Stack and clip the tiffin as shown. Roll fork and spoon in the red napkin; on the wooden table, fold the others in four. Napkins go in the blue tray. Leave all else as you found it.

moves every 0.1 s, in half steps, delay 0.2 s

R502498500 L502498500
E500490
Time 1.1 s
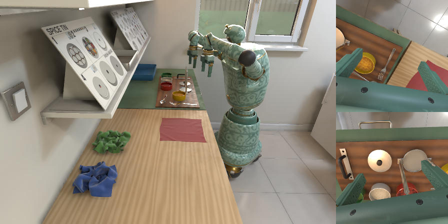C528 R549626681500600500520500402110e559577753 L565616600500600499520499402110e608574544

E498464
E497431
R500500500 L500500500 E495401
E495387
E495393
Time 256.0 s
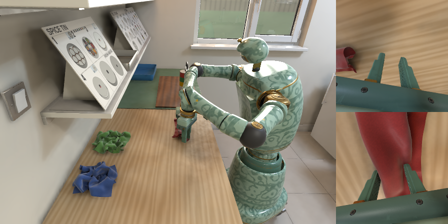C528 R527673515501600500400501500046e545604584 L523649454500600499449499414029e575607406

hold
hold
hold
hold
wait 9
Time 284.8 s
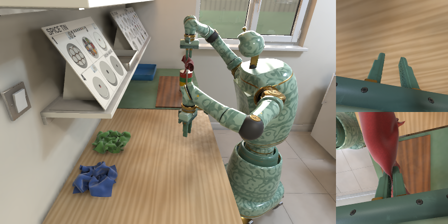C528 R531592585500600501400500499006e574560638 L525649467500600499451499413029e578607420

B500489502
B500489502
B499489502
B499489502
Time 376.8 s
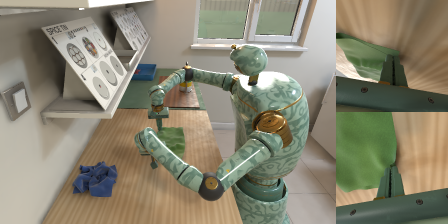C528 R491671509509600500400509502002e529604565 L491670450518583553402514511002e538641380

hold
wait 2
R504494502498500500500 L504494500498500500500
R508488504496500500500 L506488498496500500500
R512478506492500500500 L510478498492500502500
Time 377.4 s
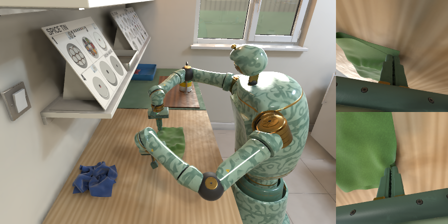C528 R491670509509600499400509502002e530604566 L491669450518583552402515511002e538641380

R516472505488500500500 L514470498488498502500
R520464509486500501500 L518464497484498503500
R522460511484500501500 L520458497480498505500
R526458509484500501500 L524456497480500505500
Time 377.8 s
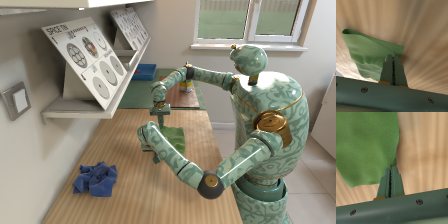C528 R495664510508599491400508501002e533603572 L494663449516588544401513508002e536636378

R528460507484500501500 L526456497482500505500
R530460507484500501500 L528460497482500503500
R532462507486500501500 L530462497482498503500
R532462507486500502500 L530460499484498505500
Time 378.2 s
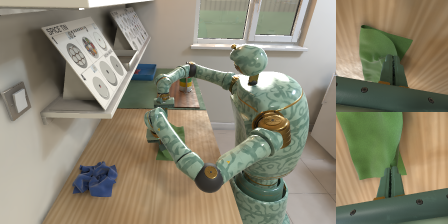C528 R500655512507597479400508501002e538602581 L499654449512594532401511506002e534627377

R532462507486500502500 L532460497484500505500
R536464507486500501500 L534464497484500505500
R538468507488500500500 L536466497486500502500
R540472505488500502500 L540470497488500502500
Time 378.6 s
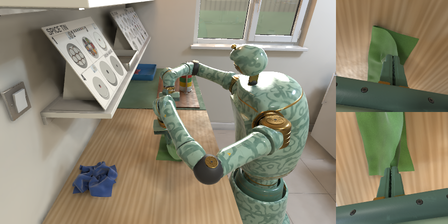C528 R507649513506595470400506500002e544602589 L505647448509597522400508504002e533617377

R540474505490500502500 L540472497488498504500
R542476504490500502500 L542474496488498504500
R542476502490500502500 L544474496490500504500
R544482502490502502500 L544480496492500504500
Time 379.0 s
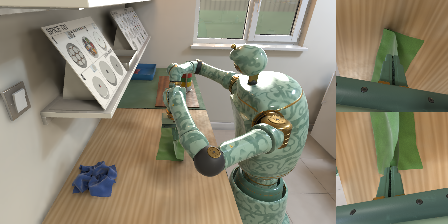C528 R516642515504592462400504500002e550602596 L514641448505599513400505502002e533608376

R546488502490502502500 L544486496492500504500e502480500
R548494502492500502500 L546492496492500502500
R548500500494500502500 L546498498494500502500
R542504500494502504500 L542502498496500504500
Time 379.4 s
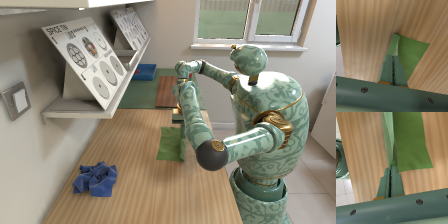C528 R526640515501590456400502501002e557604601 L524638447502600507400502502002e534603375

R536504501 L536504499
R528502501496500502500 L526502499498500500500
R518502499 L516500499498500500500
L508500500
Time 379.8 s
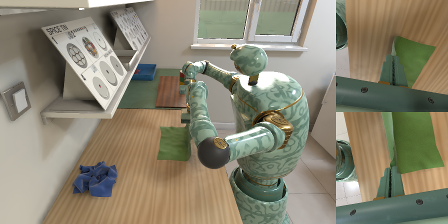C528 R532641515499589454400500502002e563605605 L530639447501600506400501502002e535601374

L504500500
hold
hold
hold
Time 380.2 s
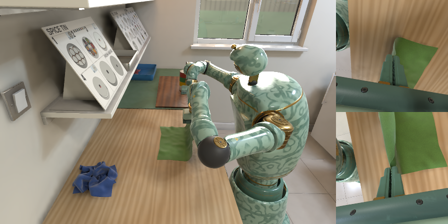C528 R533641515499588453400500502002e563606606 L531639447501600505400501502002e535601374

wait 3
R498500500 L496500500
R490500502500500498500 L490500498498500498500
R480500503500498494500 L482500499496500496500
R474500503500496494500 L476502499496500494500
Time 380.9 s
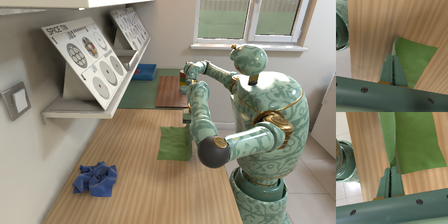C528 R531641516500588453400501502002e563606605 L529639447502600504400502502002e534601375

R466500503500496494500 L468504497496500492500
R460502503500496492500 L464506495496500490500
R458506504500494490500 L462506495496500490500
R458510504500494490500 L460510497496500490500
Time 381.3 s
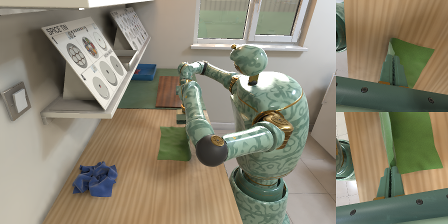C528 R525642516506588453400506499002e558606603 L523640446508600501400508502002e533601377

R460512503500494490500 L460512497498500490500
R462514503500496490500 L462514497500500490500
R464516503502496492500 L462518497500500490500
R464520503502494492500 L464522497498500490500e489522518
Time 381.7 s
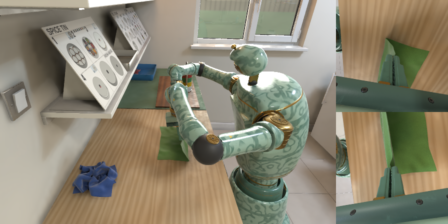C528 R515645517516587453401516494002e552607598 L514643446517599500402517502002e531603380

R466522503500494492500 L466524499498500490500
R466526503500496492500 L468528499500498490500
R468528503502496492500 L468530499500498490500
R470530503502496490500 L470530497500500490500
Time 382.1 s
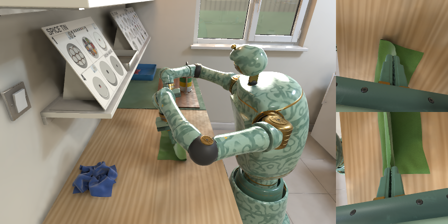C528 R508650517523585453403521490002e547609593 L507648446524597499403524502002e528608384

R472532503502496490500 L472532499500500492500
R474532503500496492500 L474536499500500492500
R478534503502496492500 L478536499498500490500
R480534503502496492500 L480538499498500490500
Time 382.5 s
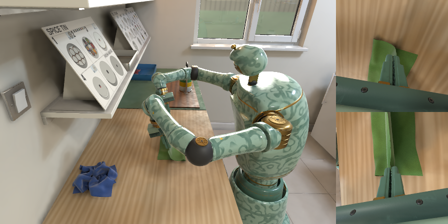C528 R502657517531583454405529487002e542611588 L500656446533595500405533502002e527612389

R482536503502496494500 L482540499500500492500
R484536503500496494500 L486540499500500494500
R488534502500496494500 L490536498500500494500
R492528502 L492532498
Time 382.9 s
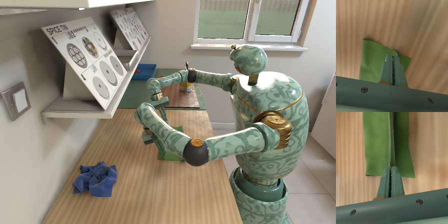C528 R498665517538581455407534484002e538614582 L497665446539592500408539502002e525617393

R496520500502498498500 L494522498498500498500
R498514502 L498514500
hold
L500502498500500500500
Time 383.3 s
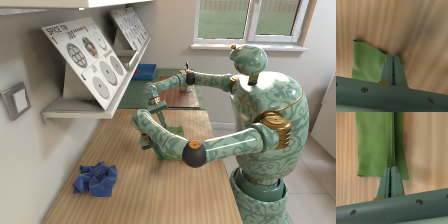C528 R497669517540581456408536483002e536616579 L496669446541591499409541501002e525620396

hold
hold
L502498500
R500500500
R500500498 L500500502
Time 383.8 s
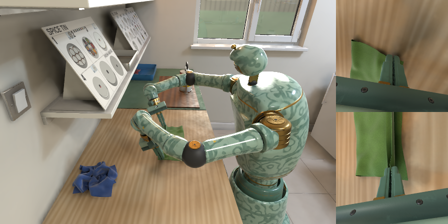C528 R497670517540581456408536483002e536616579 L496669446541591499409541501002e525621396

R500500496502500500510 L498500502500500500510
R500498498500500500505 L498500504500500500504
R498498498500500500497 L498498504500500500497
R498498498 L498498502500500502500
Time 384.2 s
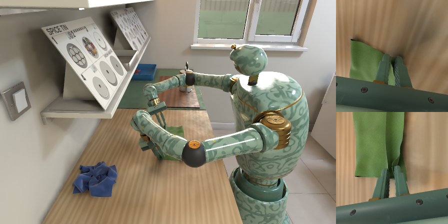C528 R496670517540581456408536483003e536616578 L495670446541591499409541501005e525621397

R498498498500500502508 L498498500500500502505
R498496500 L498498500500500502500
R498496500500502502500 L498496502500500502500
R496498500500502504500 L498496500500500504500
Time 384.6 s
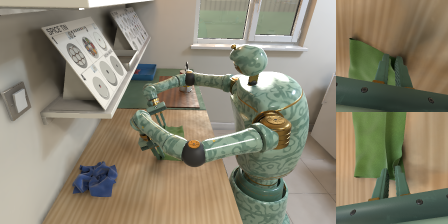C528 R496670516539581456408535483013e535616578 L494670447540592499408540501013e524621397

R496500500500502506504 L498498500500500506504
R496500502500504506500 L496500500500500508500
R496500502500504506500 L494500500500500508500e502510498
R494500502502504508500 L492498500500500510500e504512496
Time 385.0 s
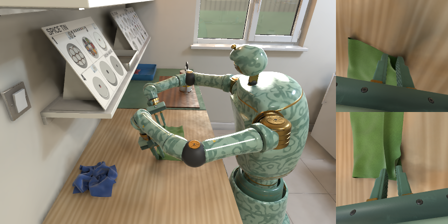C528 R494670517535583456406532485017e536616579 L493669447536593499407536501017e525621396

R490500502504504512500 L492500500500500512500
R490500502506506512500 L490500500500500512500
R488502504508506512500 L490502498501500514500
R488502504508506512500 L488502498501500514500
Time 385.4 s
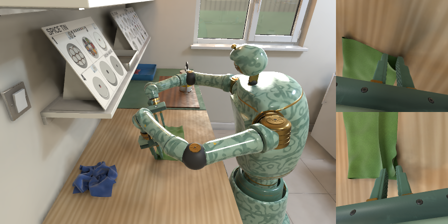C528 R493670517528586457404526489017e537616581 L491670447529596499404529502017e525623396

R488502504508506512500 L488502500501500514500
R486502504510504512500 L486500501500500512500
R486502506510504508500 L486500501500500508500
R484500507512504508500 L486500499500500508500
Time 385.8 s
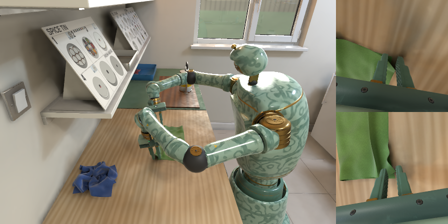C528 R489671518518591463402517494017e538615581 L488670447519598499402519502017e526625394

R484498507512502508500 L486498501500500508500
R486492504514502507500 L486492499500500508500
R488486504514504507503 L486486501500500508503
R488478504516502507500 L486478501500500510500
